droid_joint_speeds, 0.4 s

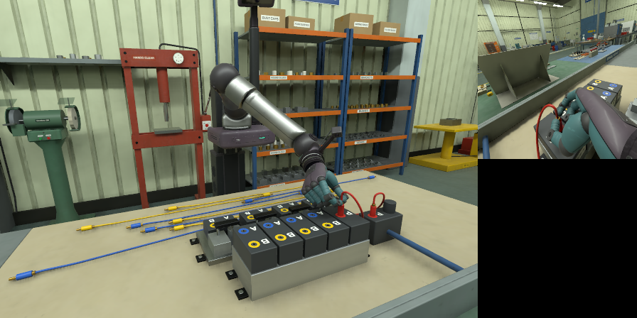R joints 27 72 48 84 34 -53 -8, 777 -13 948, 70 25 -67, 46 -87 17, 1, tips 21 35 105, 19 59 106, 7 43 69, -9 40 62, -21 40 55. Torso joints 745. Base. Camera 1193 -436 1212, -90 35 -25, 37 93 -3

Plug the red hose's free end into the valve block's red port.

[0.06, -0.13, 0.03, 0.11, 0.07, 0.00, -0.02, 0.89, -0.002, -0.001, -0.003, -0.002, 0.001, -0.001, 0.000, -0.003, 0.007, 0.000, 0.000, 0.004, -0.002, 0.001, 0.002, 0.001, 0.000, 0.000, 0.000]
